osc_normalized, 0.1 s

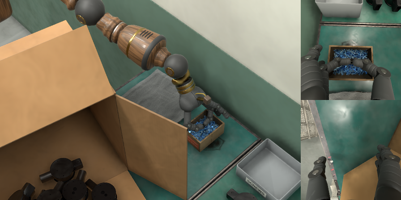R 661 -452 819, 0 0 -100, 0 100 0, 126, tips 0 -75 145, 23 74 147, 0 74 147, -23 74 147. L 836 400 806, 57 0 -82, -4 -100 -3, 4, tips 0 14 129, 23 -78 145, 0 -8 130, -23 -78 145. Camera 1477 -308 2166, -49 38 -79, 66 75 -6

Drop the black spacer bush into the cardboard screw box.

[0.000, 0.000, 0.000, 0.000, 0.000, 0.000, -1.00, 0.000, 0.000, 0.000, 0.000, 0.000, 0.000, 0.000, 0.000, 0.000, 0.000, 0.000, 0.000, 0.000, 0.000, 0.000, 0.000, 0.000, 0.000, 1.00, 0.000, 0.000, 0.000, 0.000, 0.000, 0.000, 0.000, 0.000, 0.000, 0.000, 0.000, 0.000]
